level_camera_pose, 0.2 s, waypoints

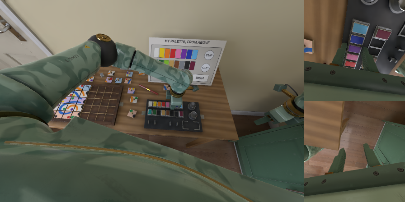R 492 477 156, 1 100 0, 93 -1 37, 44. L 114 551 273, 0 100 0, -6 0 -100, 37. Base. Camera 583, 0 88 47, 100 0 0
R623619289501600500593499537044 L528638318500600500494500400037 B500500500

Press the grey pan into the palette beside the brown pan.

L528636318500600499494500400037
